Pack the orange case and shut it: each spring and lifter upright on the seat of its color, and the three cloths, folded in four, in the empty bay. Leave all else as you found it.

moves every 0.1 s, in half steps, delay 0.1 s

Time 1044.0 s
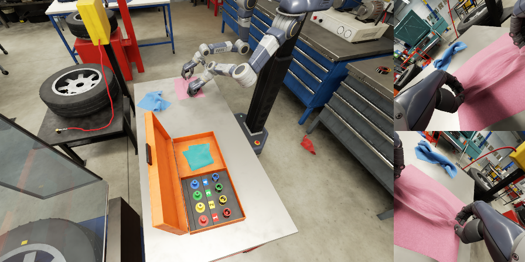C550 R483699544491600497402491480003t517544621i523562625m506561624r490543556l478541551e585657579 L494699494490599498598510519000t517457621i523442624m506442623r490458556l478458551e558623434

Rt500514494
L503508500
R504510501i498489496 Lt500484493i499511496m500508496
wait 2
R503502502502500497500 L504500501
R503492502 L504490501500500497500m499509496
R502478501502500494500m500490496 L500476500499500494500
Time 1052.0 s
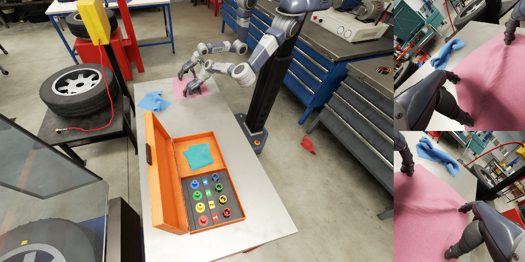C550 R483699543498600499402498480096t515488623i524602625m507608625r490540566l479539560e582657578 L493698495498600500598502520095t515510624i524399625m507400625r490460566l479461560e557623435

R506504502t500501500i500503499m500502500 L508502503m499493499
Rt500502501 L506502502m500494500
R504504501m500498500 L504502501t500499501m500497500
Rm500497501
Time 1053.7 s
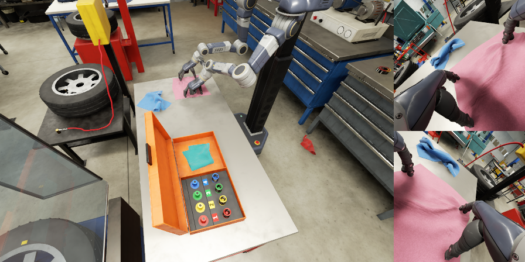C550 R484699543497600499402497480096t515488623i524606624m506606625r490540566l479539560e583657578 L494699495498600500598502520096t515510623i524395624m506395625r490460566l479461560e558623434

Lt500497500m501502501
Rt500499500
hold
hold
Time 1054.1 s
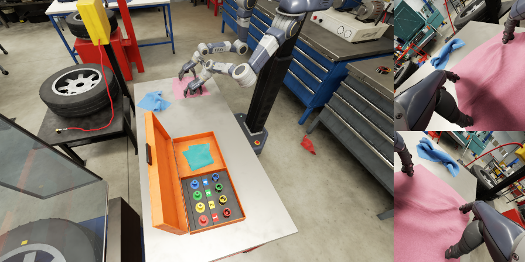C550 R483698543497600499402497480096t515488623i524606624m506606626r490540566l479539560e583657578 L494699495498600500598502520096t515508623i524395624m507395626r490460566l479461560e558623434

Rm501497501
Lm500501500
hold
Rm500498500
hold
hold
Lm499501500
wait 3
Rt500499499
hold
Rm500498501
Rt500500501 Lt501499501m500501501
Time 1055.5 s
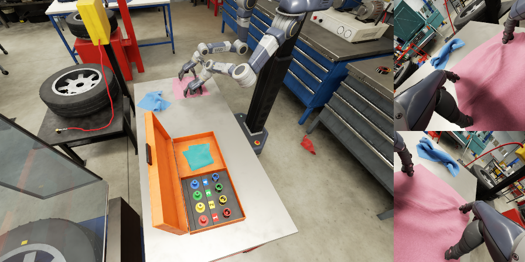C550 R484699543497600499402497480096t515488622i524606624m506606625r490540566l479539560e583657578 L494699495498600500598502520096t515508623i524395624m506395625r490460566l479461560e558623434

hold
hold
hold
Rm500498500
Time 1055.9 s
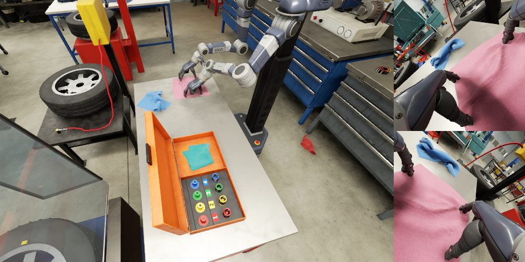C550 R484699543497600499402497480096t515487623i524606624m506606625r490540566l479539560e583657578 L494699495498600500598502520096t515507624i524395624m506395626r490460566l479461560e558623434

hold
Lm500501500
hold
Lt501500500
hold
Rt500501500
Rm500498501
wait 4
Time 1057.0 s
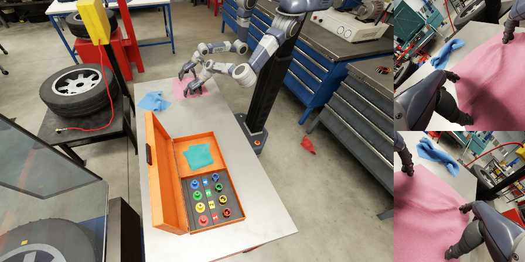C550 R484699543497600499402497480096t515488623i524606624m506606625r490540566l479539560e583657578 L494699495498600500598502520096t516507624i524395624m506395625r490460566l479461560e558623434

hold
Rt501501500
Rm500499501
Rt501502500
Rt500503500
Rt500503500
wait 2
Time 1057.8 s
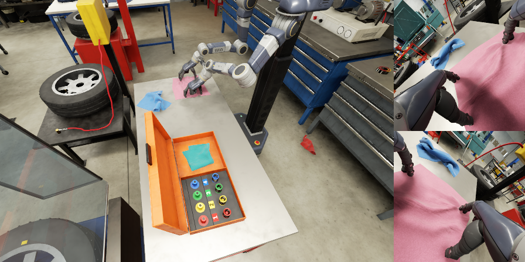C550 R484699543497600499402497480096t516491623i524606624m506606625r490540566l479539560e583657578 L494699495498600500598502520096t516507624i524395624m506395625r490460566l479461560e558623434

Rt500501501
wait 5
Lm500500499
Rm501498501
hold
hold
Lm500501501
Rm500499500
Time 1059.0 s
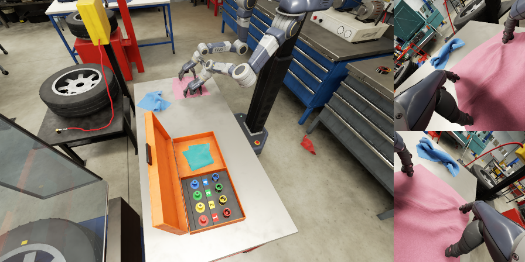C550 R484698543497600499402497480096t516492624i524606624m506606625r490540566l479539560e583657578 L494699495498600500598502520096t516508624i524395624m506395625r490460566l479461560e558623434

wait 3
R503504502500500500500t499501500i500499501m500498501
R504502501501500506500
R504500501500500510500m500497500
R504498501497500513500m500499500
R506498502497500513500m500501499 Lm500500501
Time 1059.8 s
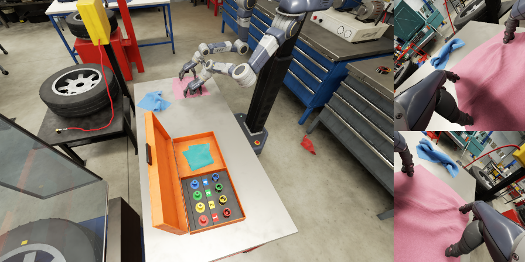C550 R484698543494600499402494481096t515492623i524604625m506604626r490540566l479539560e584657579 L494699495498600500598502520096t516508624i524395624m506395625r490460566l479461560e558623434

R509500505
R512502504
R515504504
R519504505
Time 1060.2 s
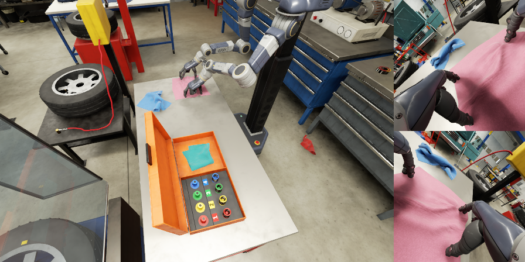C550 R485697544488599498403488481096t515493624i524603625m506605625r490540566l479539560e588657580 L494699495498600500598502520096t516508624i524395624m506395626r490460566l479461560e558623434

R522504504 Lt500499499
R522504504t501500500
R522504504
R522504504
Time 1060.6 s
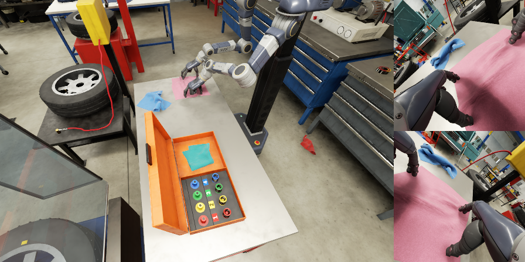C550 R489697544488599498403488481096t515493624i524603625m506605625r490540566l479539560e592656582 L494699495498600500598502520096t516507623i524395624m506394626r490460566l479461560e558623434

R519504505t501499500 Lt500499501m500501499
R515504504
R510504503
R506504502
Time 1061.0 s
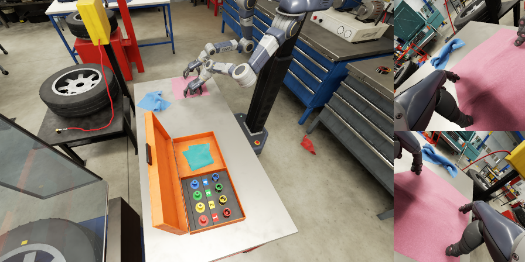C550 R492697545488599498403488481096t515494624i524603625m506605625r490540566l479539560e595655583 L494699495498600500598502520096t516507623i524395624m506395625r490460566l479461560e558623434

Lt500500499
hold
Lt500501500m500500501
Lt500499501
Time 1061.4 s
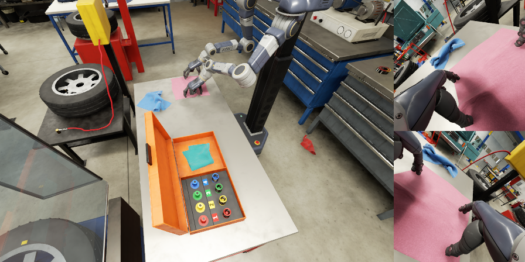C550 R492697545488599498403488481096t516494624i524603625m506605625r490540566l479539560e595655584 L494699495498600500598502520096t516507623i524395624m506395625r490460566l479461560e558623434

Lt500499501
hold
Lt500500499
hold
hold
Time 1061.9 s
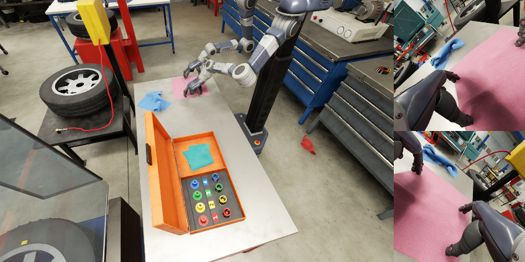C550 R493697545488599498403488481096t516493624i524603625m506605625r490540566l479539560e595655584 L494699495498600500598502520096t516507623i524395624m506395625r490460566l479461560e558623434

Lt500499501
Rt501499499
hold
Rt501499500 Lt500500499
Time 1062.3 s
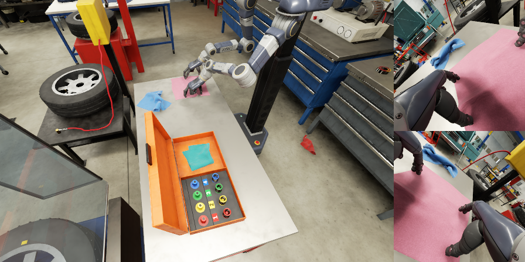C550 R493697545488599498403488481096t516493623i524603625m506605625r490540566l479539560e595655584 L494699495498600500598502520096t516506623i524395624m506395625r490460566l479461560e558623434

Lt500501499
hold
Rt501500500 Lt500499501
hold
hold
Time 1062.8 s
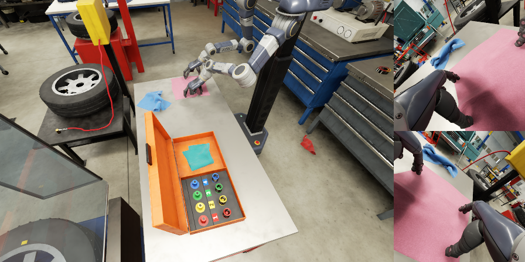C550 R493697545488599498403488481096t516493624i524603625m506605625r490540566l479539560e595655583 L494699495498600500598502520096t516507623i524395624m506395625r490460566l479461560e558623434

hold
Lt500501499
hold
hold
Lt500499500
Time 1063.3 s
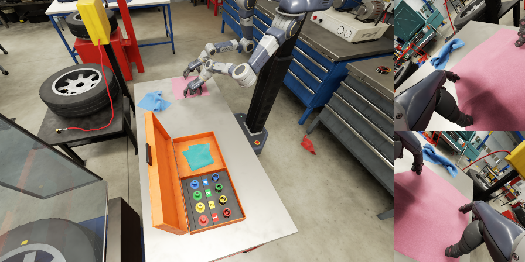C550 R493697545488599498403488481096t516493623i524603625m506605625r490540566l479539560e595655584 L494699495498600500598502520096t516507623i524395624m506395625r490460566l479461560e558623434

Lt500499501
R502502501t500503501i500499500m500497500 L502500501t500496502i500503501m500505500
R500496500500500500500 L502492501m500506500
R496488499500500497500t499503502i500497500m500495500 L502486501i500506501
R486484502501500496500t499501501i500502499m500496500 L500480500t500497501i500502501m500501500
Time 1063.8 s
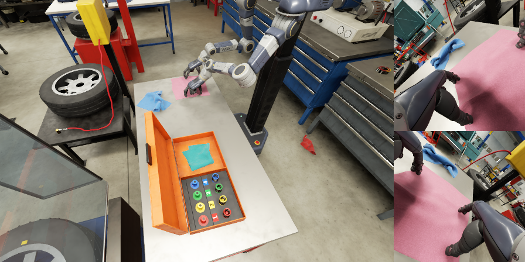C550 R492697545489599498403489481091t516495624i523599626m506603625r490540566l479539560e595655583 L494698495498600500598502520091t516504624i524398625m506399625r490460566l479461560e558623434

R480484502501500493500t499503500i500501499m500495500 L499478502498500499500t500491501i500504501m500502500r500500499l500499499
R476488502502500491500i500503498m500496500 L496482502t499498500i500504500m500505500r500500501l500499500
R472492501502500491500t500503499i500497498m500495500 L495486503t499498499i500503499r500500501
R472496501t500499500i501500499m500499500 L496492502501500498500t500500499i500502499m500505500r500500501l500500501
